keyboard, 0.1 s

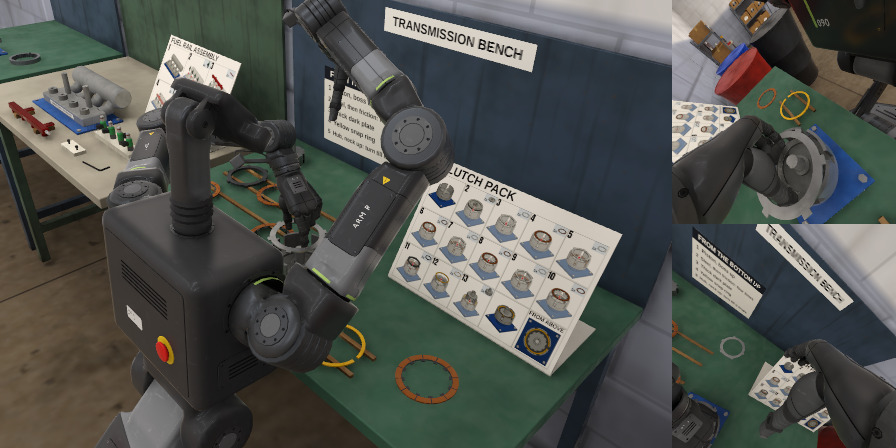R 46 441 1095, 0 100 -1, 72 1 69, 96, tips 15 -12 123, 21 106 124, 4 106 125, -13 107 122, -28 104 102. L -75 730 1064, 0 100 -1, -56 0 83, 47, tips 4 1 124, 13 -80 126, 5 -40 64, -10 -37 59, -21 -38 54. Base. Camera 1713, 1 55 84, 100 -2 0

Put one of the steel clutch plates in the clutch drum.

L> d1 f3 s3 z35
